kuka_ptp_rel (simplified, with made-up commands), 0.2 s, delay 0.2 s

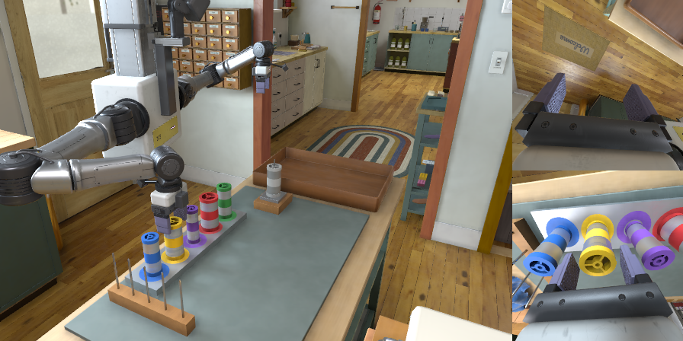R joints 96 98 -100 139 -94 88 -129, 285 -421 961, 0 0 -100, 18 98 0, 67. L joints -11 89 39 113 100 -115 24, 345 517 1135, 0 0 -100, 0 -100 0, 94. Torso joints 459. Base. Camera 698 -1266 1513, -19 90 -40, 98 21 0

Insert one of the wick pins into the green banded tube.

R: PTP_REL {A1 1.65, A2 3.83, A3 3.92, A4 -1.37, A5 3.56, A6 4.27, A7 -1.15}
R: GRIP(60.7)
L: PTP_REL {A1 0.02, A2 -0.09, A3 0.03, A4 0.08, A5 -0.01, A6 -0.08, A7 0.05}
